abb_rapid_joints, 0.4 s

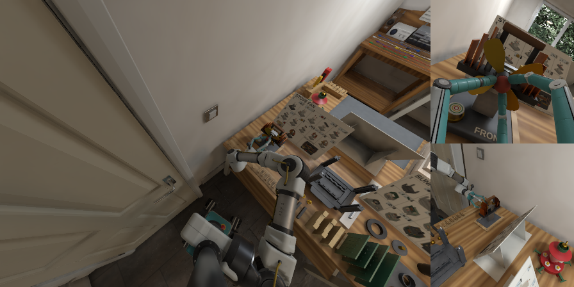R joints 107 -7 -132 95 -153 102 48, 709 -1 133, 95 -30 -4, -30 -95 -4, 21, tips 0 -17 198, 15 8 198, -15 9 199. Torso joints 288. Base. Camera 106 34 994, 39 25 -88, 54 -84 0
MoveAbsJ [107.0,-6.6,-132.1,94.5,-153.0,102.0,47.9], vmax, fine, tool0;
g_MoveTo 21.3;
Set_thumb [0.0,-16.6,198.2];
Set_index [14.9,8.4,198.2];
Set_middle [-15.0,8.7,198.6];
Set_torso [287.6];
Set_base [0.0,0.0,0.0];

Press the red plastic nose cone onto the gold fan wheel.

MoveAbsJ [106.9,-6.0,-132.4,93.3,-153.4,100.5,47.5], vmax, fine, tool0;
g_MoveTo 6.3;
Set_thumb [0.0,5.9,189.5];
Set_index [-15.0,-7.7,184.3];
Set_middle [15.8,-7.4,184.8];
Set_base [0.1,-0.1,0.0];
